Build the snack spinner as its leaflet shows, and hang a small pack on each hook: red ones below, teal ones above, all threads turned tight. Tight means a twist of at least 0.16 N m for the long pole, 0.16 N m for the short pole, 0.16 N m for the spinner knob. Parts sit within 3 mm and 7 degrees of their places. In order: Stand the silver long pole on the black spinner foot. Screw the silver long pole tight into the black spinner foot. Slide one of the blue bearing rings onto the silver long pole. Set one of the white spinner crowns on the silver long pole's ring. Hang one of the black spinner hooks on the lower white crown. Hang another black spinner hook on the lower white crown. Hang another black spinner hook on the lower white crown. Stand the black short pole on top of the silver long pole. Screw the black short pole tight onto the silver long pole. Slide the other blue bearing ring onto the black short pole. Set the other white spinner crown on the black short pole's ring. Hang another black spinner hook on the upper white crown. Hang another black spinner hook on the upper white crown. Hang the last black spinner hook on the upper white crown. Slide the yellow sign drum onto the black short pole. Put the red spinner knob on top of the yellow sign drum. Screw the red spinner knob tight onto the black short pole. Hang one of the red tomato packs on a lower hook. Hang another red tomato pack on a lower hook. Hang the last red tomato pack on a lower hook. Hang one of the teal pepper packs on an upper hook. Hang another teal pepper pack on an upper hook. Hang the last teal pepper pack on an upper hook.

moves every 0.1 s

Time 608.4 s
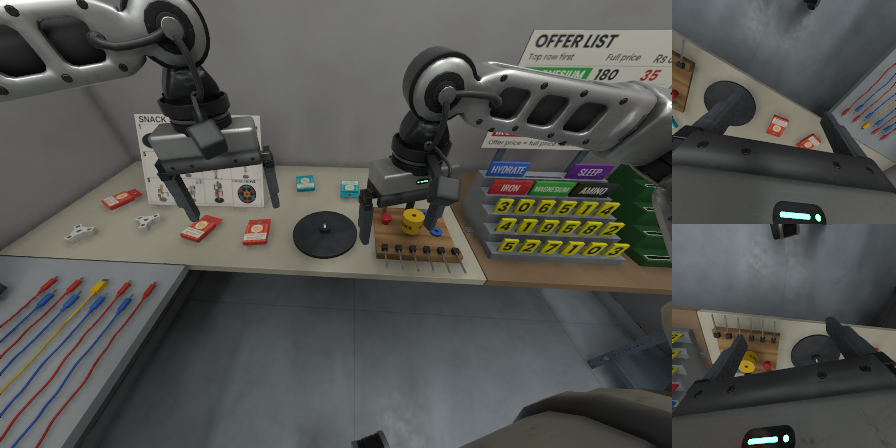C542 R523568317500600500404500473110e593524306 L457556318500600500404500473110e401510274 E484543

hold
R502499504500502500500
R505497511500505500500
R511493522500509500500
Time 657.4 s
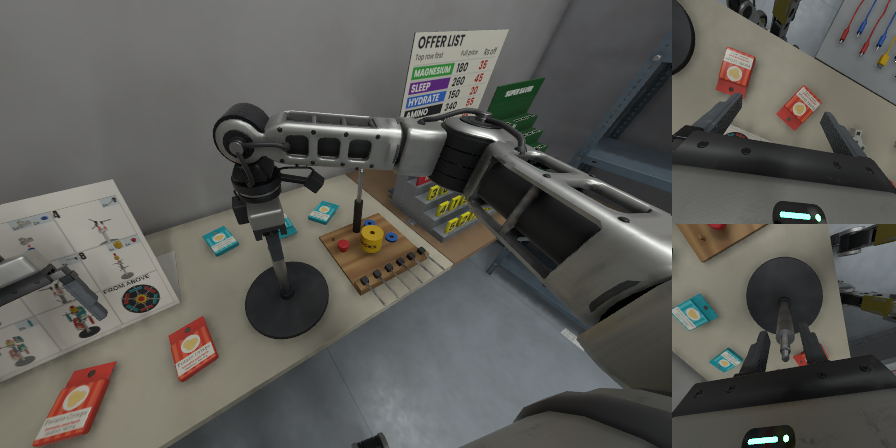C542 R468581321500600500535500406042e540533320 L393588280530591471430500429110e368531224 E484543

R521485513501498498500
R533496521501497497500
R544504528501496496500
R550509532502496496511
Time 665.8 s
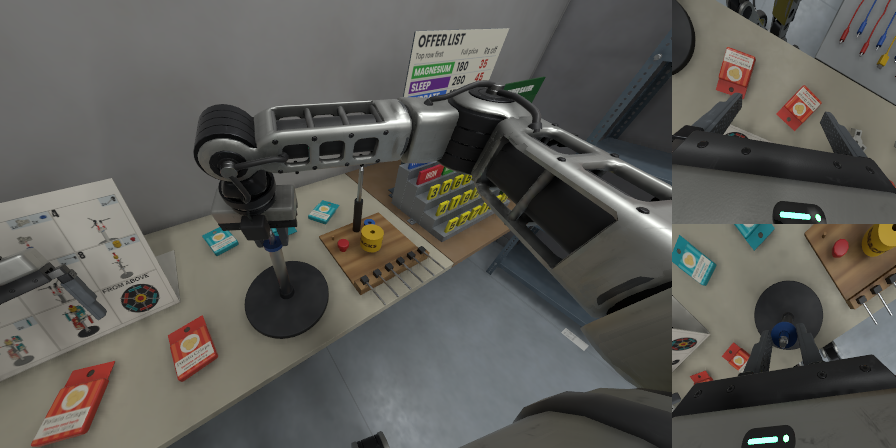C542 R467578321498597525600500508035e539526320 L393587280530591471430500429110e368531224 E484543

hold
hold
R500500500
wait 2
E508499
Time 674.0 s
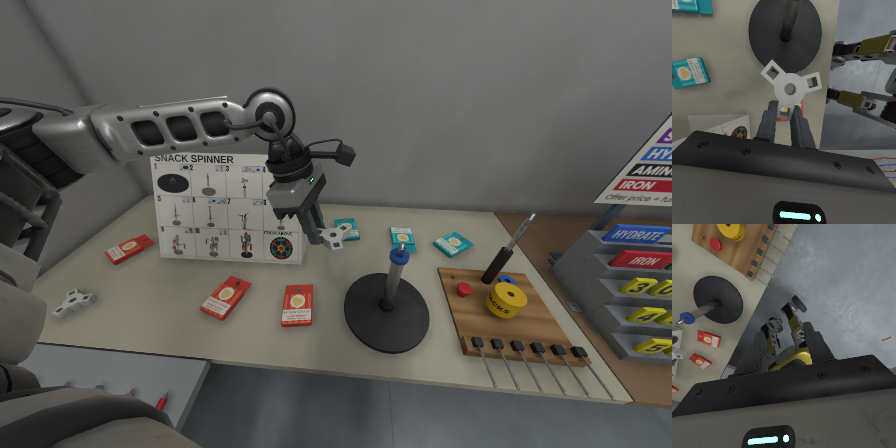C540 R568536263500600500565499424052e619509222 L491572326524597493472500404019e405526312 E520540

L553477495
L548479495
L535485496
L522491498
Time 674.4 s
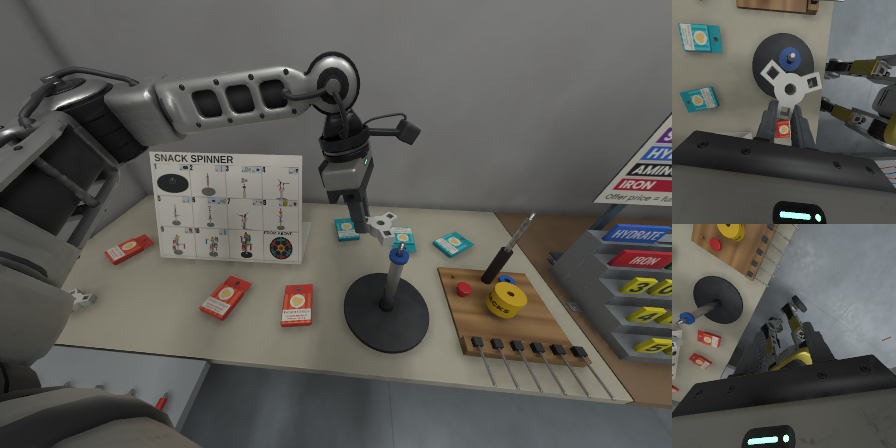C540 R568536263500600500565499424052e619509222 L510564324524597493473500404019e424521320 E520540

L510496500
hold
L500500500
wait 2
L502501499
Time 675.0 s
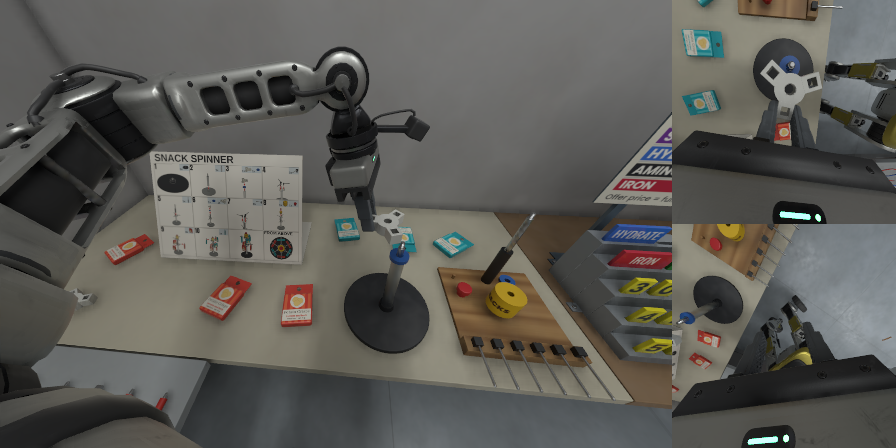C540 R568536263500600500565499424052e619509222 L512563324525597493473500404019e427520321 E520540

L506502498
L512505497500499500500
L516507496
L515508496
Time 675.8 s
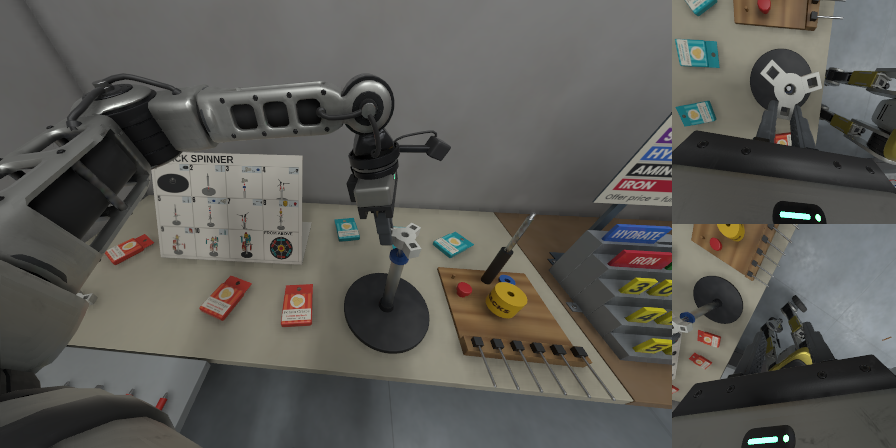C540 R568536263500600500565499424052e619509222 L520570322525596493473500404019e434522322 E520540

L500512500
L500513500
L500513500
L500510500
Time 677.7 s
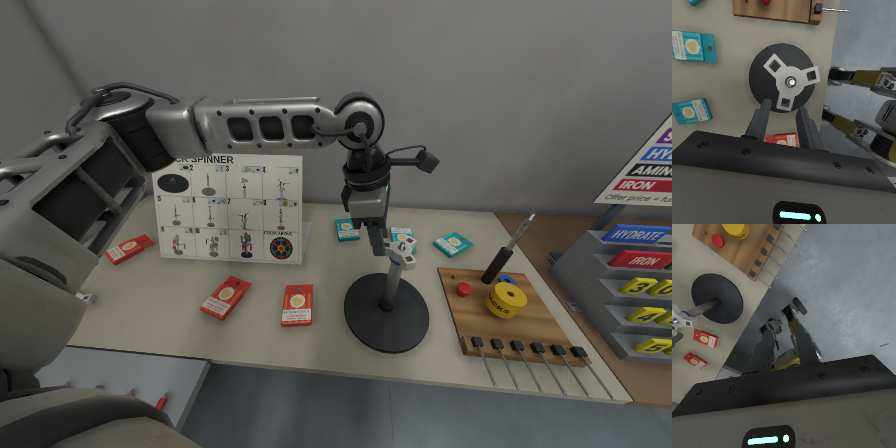C540 R568544267500600500570500429030e620513223 L516573323525597494477500403036e430524322 E520540

R500547523500486499500 L460487515500488504500
R500550524501485499500 L453489518501486504500
R500552524501484500500e500519513 L450490518500485504500
R500552524501484500500e499516513 L450490518500484505500
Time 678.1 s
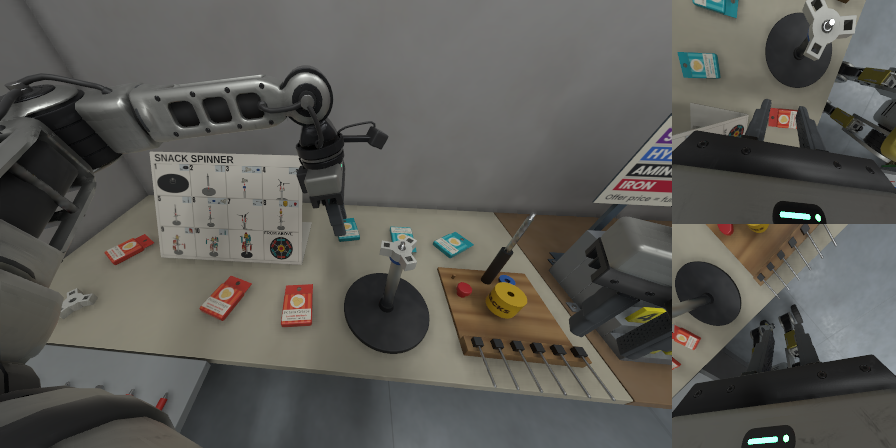C540 R568566277501600500584499447030e621521229 L496568330520598499497500400036e415522317 E520540

R500552525502484500500e497519516 L450490518500484505500
R500552525502484500500e497520516 L450490518499484505500
R500551525502485500500e494521519 L450490518499484505500
R500551525501485499500e494521519 L450490518499485505500
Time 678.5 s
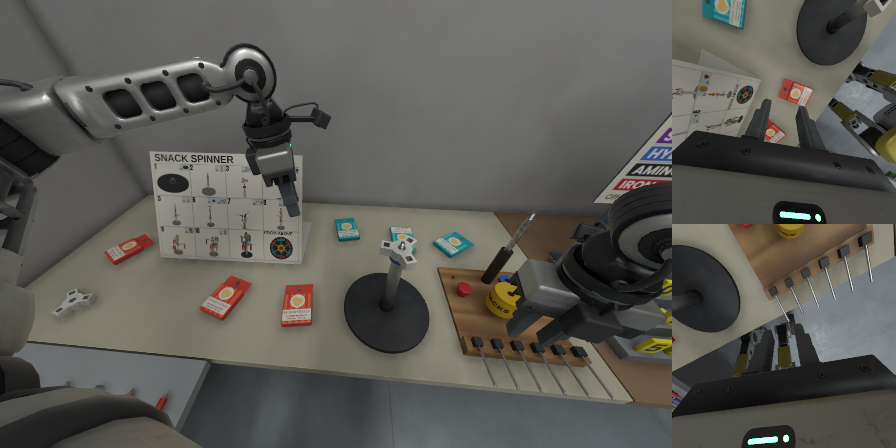C540 R568589288501600502595500468030e619530237 L474563338513599503522500403036e401521309 E520540

R500549523501485500500 L450490517499485505500
R500544521501487500500 L450490517498484505500
R500532516502490500500 L450489517498484504500
R500520511502494500500 L450489517498485504500e487499487
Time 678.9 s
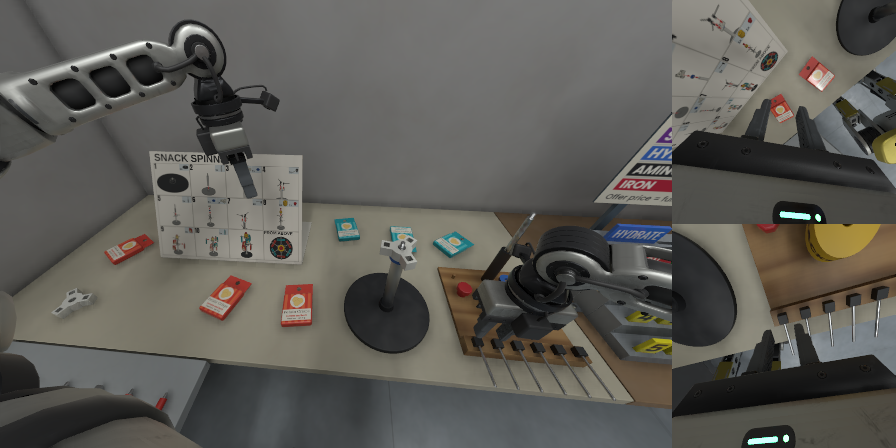C540 R567608296500600502599500488030e616538244 L451558346506600502545499411036e393522302 E520540

R500509506 L452490516498485504500e491497490
R500502502500499500500 L456491515498486504500
R500500500 L467493511499490503500
L480496507500494502500
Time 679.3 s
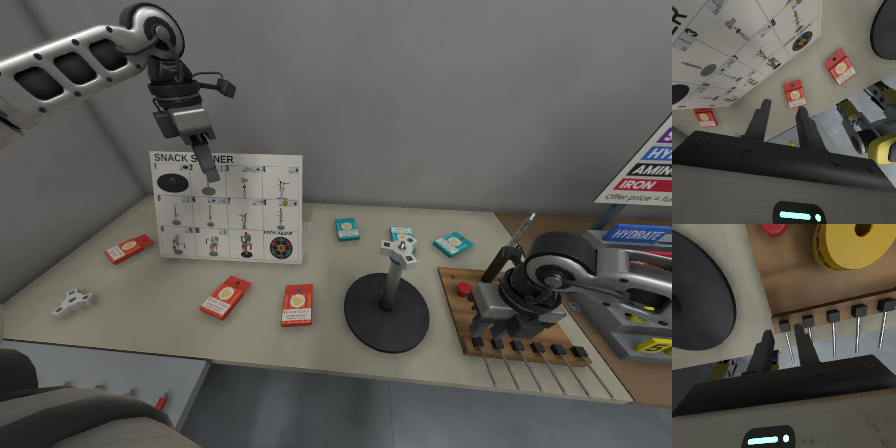C540 R568610298500600503600500491030e616539245 L432554352501600500562499422036e390522298 E520540

L491498504500497502500
hold
hold
L501500499500500500500
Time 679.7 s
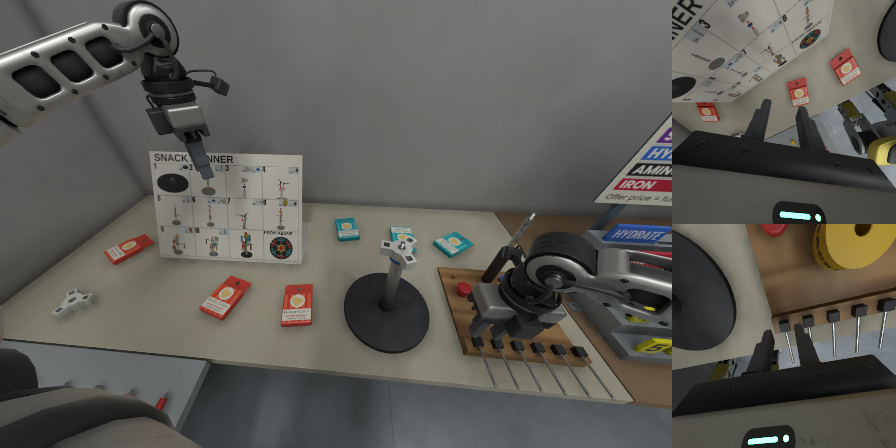C540 R567610298500600503600500490030e616539245 L430554353500600500564500423036e390521298 E520540

R500501500
R500505499500501500500 L500500500
R500511498
R500518498
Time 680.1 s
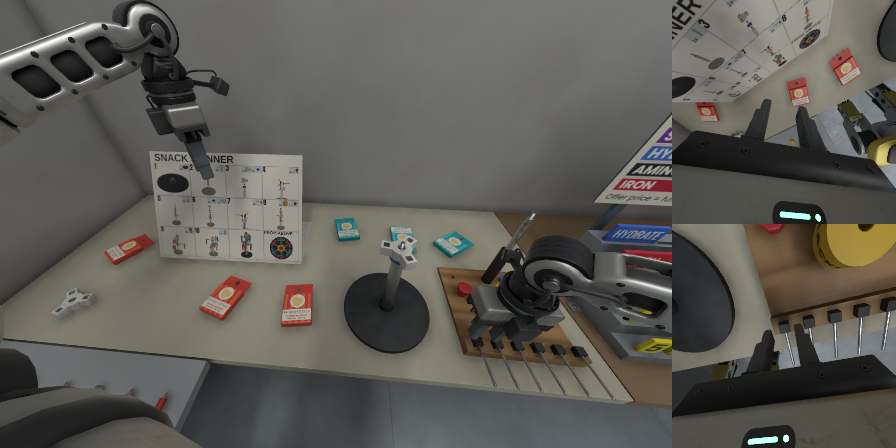C540 R568612297500600503599500490030e615540245 L430554353500600500564500423036e389521298 E520540

R500521498
R500515499
R500507500
hold
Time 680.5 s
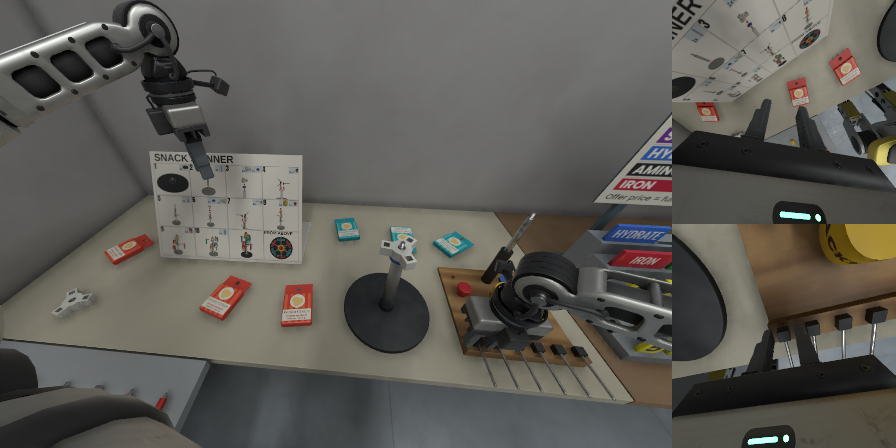C540 R567619297500600503599500490030e615543245 L430554353500600500564500423036e389521298 E520540

R500501500
R500500500500501500471
hold
R500500500
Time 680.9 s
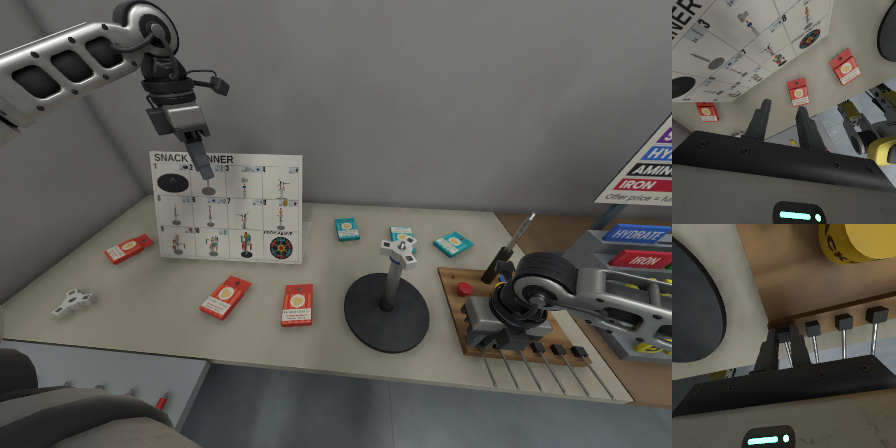C540 R567619297500600503599500489015e615543245 L430554353500600500564500423036e389522298 E520540

hold
hold
hold
R500493500
R500484500
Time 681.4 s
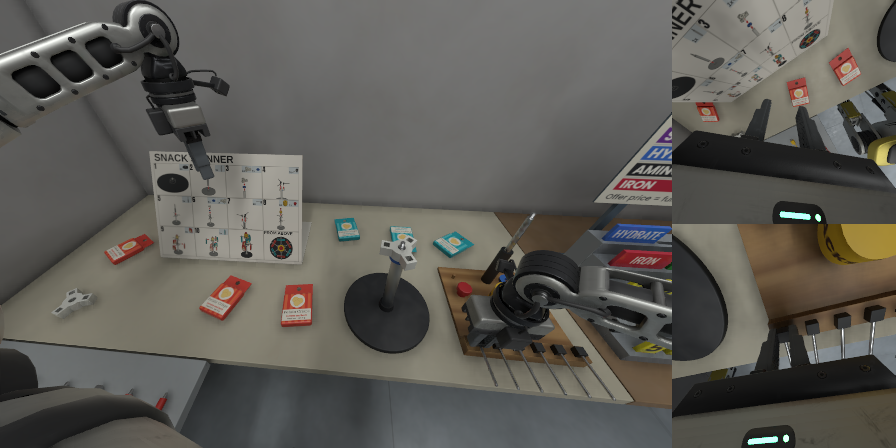C540 R567617297500600503599500489015e615543245 L430554353500600500564500423036e389522298 E520540

R500470500
R497459501500499500500e502480500
R490453503499496500500e499476506
R482451505499494500500
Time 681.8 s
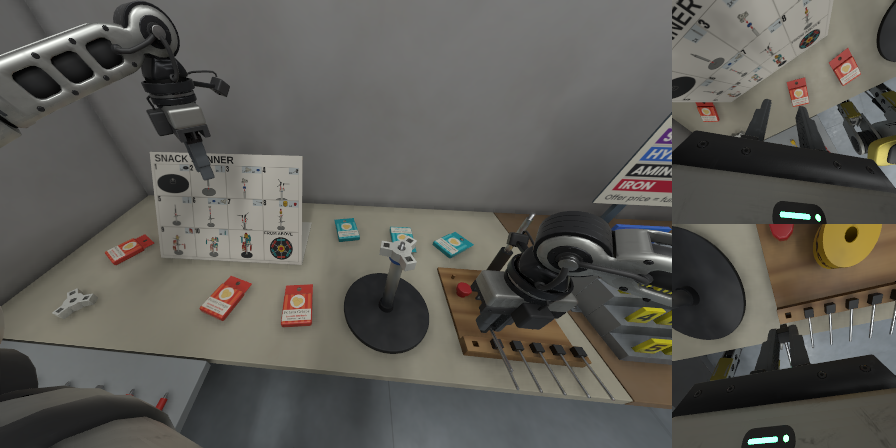C540 R565599298500600503600500493015e616535245 L430554353500600500564500423036e389522298 E520540

R473451508499492500500
R466451510499490500500
R461453512499489499500
R458457512499488500500
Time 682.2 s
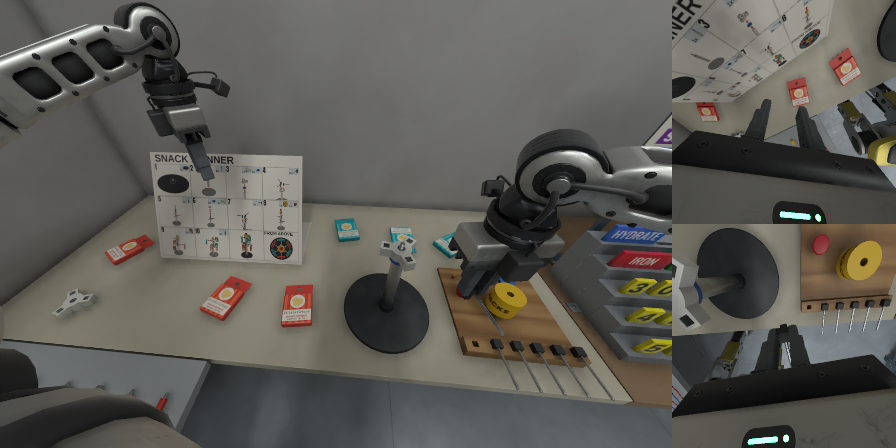C540 R549578302501600502600499508015e608526257 L430554353500600500564500423036e389522298 E520540

R455461513499488500500
R454465514499489500500
R461474511499491500500
R473483508500494500500
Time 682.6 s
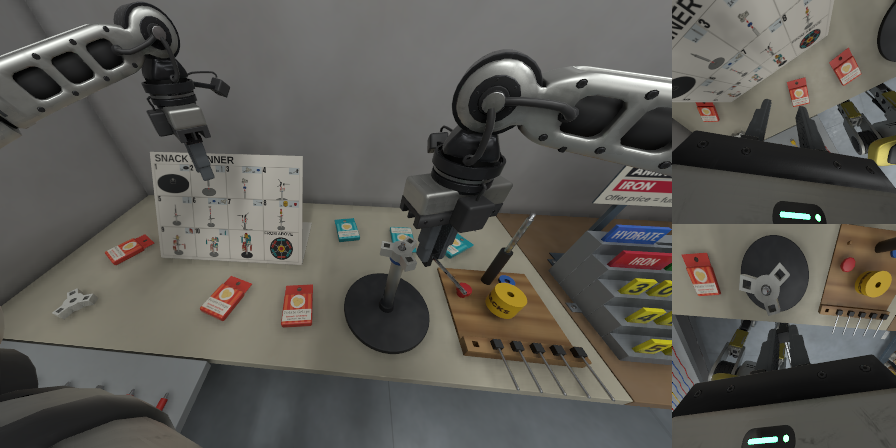C540 R531564308501600500597499524015e593518270 L430554353500600500564500423036e390522298 E520540

R487492504500497500500
R496498501
hold
hold
R500503504
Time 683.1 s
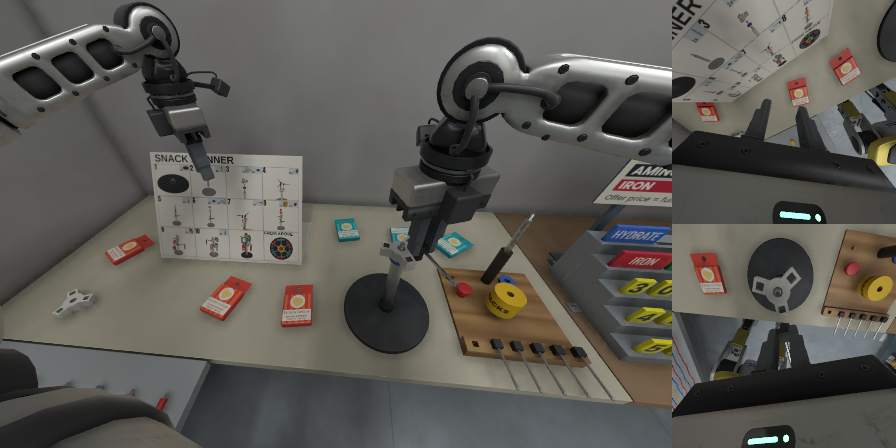C540 R529563308501600500597499525015e590517272 L430554353500600500564500423036e389522298 E520540

R499506509500500501500
R498508512
R498510511
R499511507
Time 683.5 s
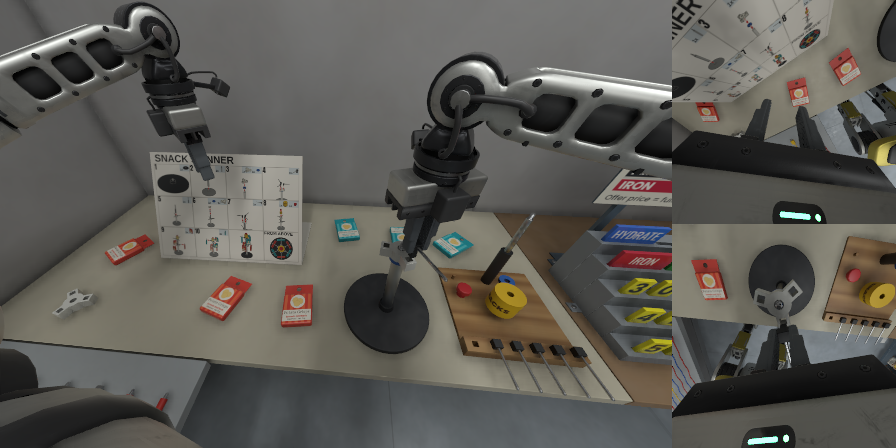C540 R528566313500600500597500525015e588519273 L430554353500600500564500423036e389522298 E520540

R500510502
R500510500e501500499
R500511500e502503499
R500509500e501504500
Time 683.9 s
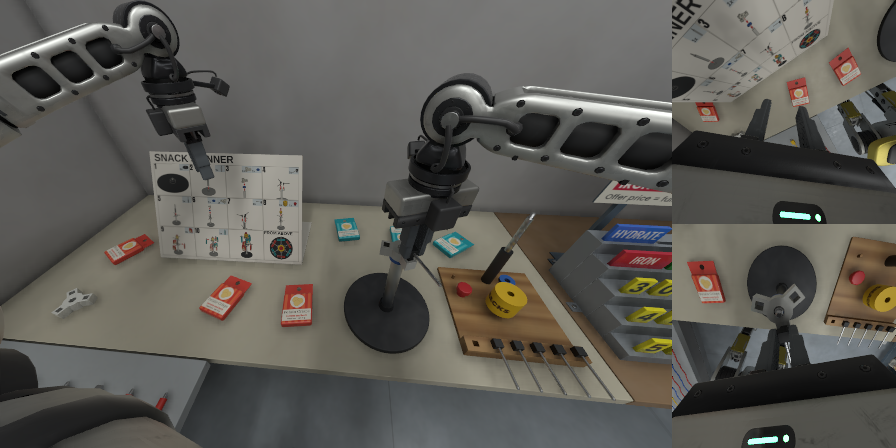C540 R528571313500600500597500525015e588520274 L430554353500600500564500423036e389522298 E520540

R500506500
R500503500
hold
hold
hold
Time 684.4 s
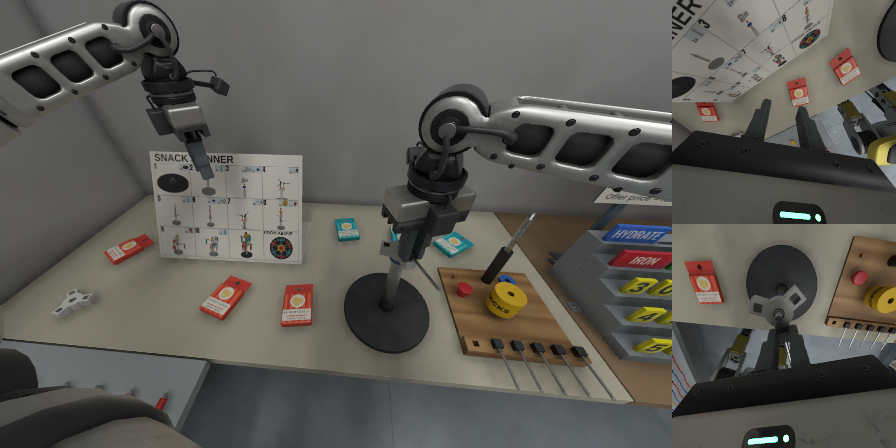C540 R528572313500600500597500525015e588521274 L430554353500600500564500423036e389522298 E520540

R500500500500500500514
hold
hold
hold
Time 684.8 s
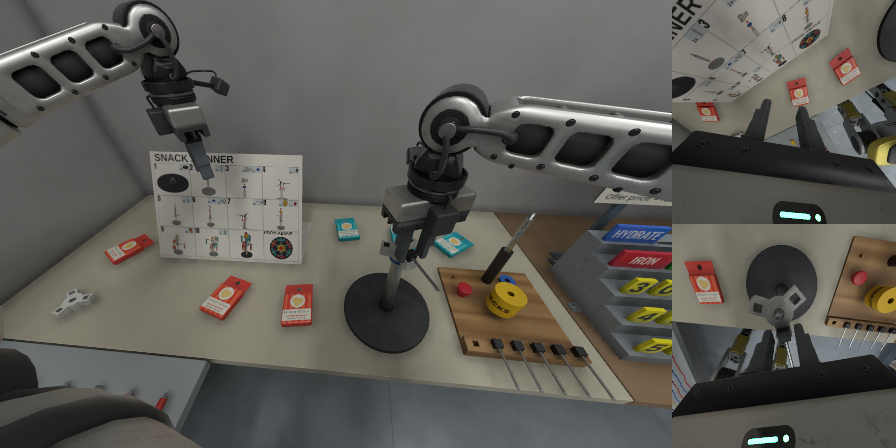C540 R528572313500600500597500525029e588521274 L430554353500600500564500423036e389522298 E520540

hold
hold
R500494500
R500486500
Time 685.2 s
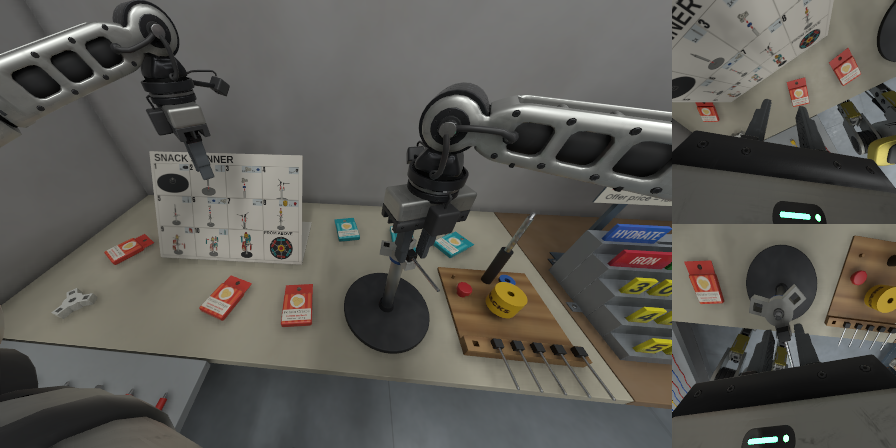C540 R528571313500600500597500525029e588520274 L430554353500600500564500423036e389521298 E520540

R500477500
R505474498500501500500
R522489492501504500500
R540510487501507500500
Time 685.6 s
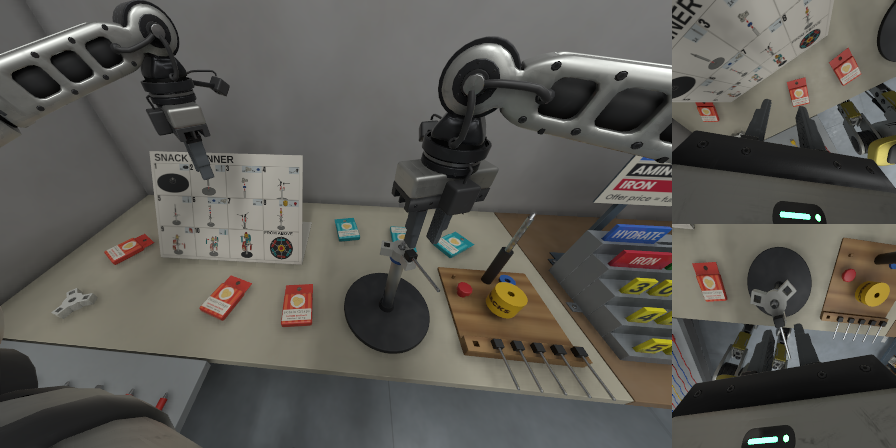C540 R532563312500600501597500523029e592516271 L430554353500600500564500423036e390522298 E520540

R545530485500508501500
R542542486500509500500
R540546486501509500500
R539547487501509500500
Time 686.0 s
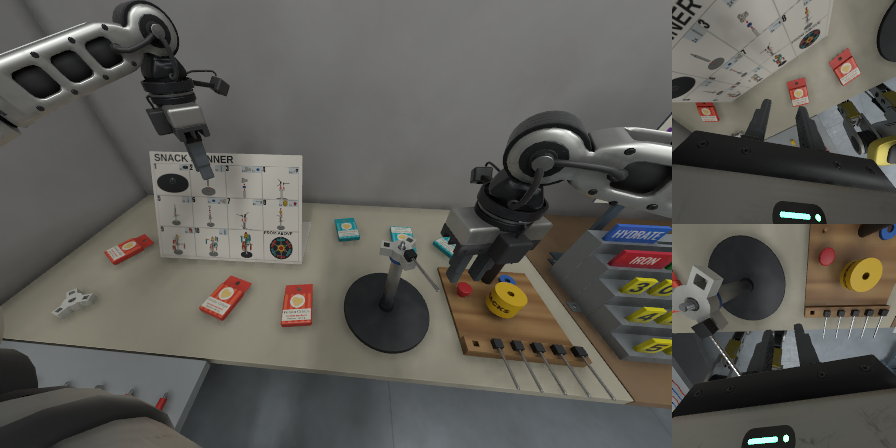C540 R551580305499600502600501509029e607526258 L430554353500600500564500423036e390522298 E520540

R539548487500508500500
R539547487500508500500
R538545487501509499500
R535542487501508499500
